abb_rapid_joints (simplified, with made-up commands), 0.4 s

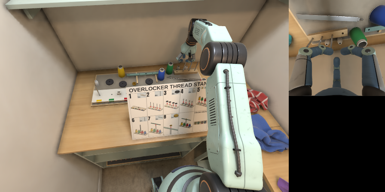R joints 12 58 44 2 61 -61, 716 -153 136, 20 -3 -98, 66 75 11, 21, tips 0 -19 133, 16 9 133, -16 9 132. Torso joints 315. Base. Camera 41 201 707, 58 -7 -81, -12 -99 0
MoveAbsJ [12.3,58.4,44.4,1.7,61.3,-61.1], v10, fine, tool0;
g_MoveTo 21.4;
Set_thumb [0.0,-18.7,132.6];
Set_index [16.4,9.3,132.6];
Set_middle [-16.3,9.0,132.2];
Set_torso [314.7];
Set_base [0.0,0.0,0.0];

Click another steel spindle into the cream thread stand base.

MoveAbsJ [13.6,61.1,39.0,1.9,63.8,-61.1], v60, fine, tool0;
Set_thumb [0.0,-19.3,132.6];
Set_index [16.3,9.3,132.7];
Set_middle [-16.7,9.2,132.2];
Set_base [0.1,0.3,0.0];
